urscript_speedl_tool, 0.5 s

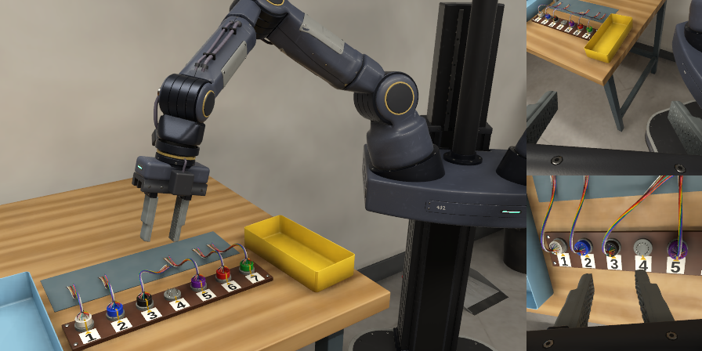R -169 389 754, -22 96 -19, 80 29 53, 40. L 493 213 740, -77 57 29, 47 19 86, 110. Camera 520, 0 36 93, 100 0 0

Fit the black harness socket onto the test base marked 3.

halt
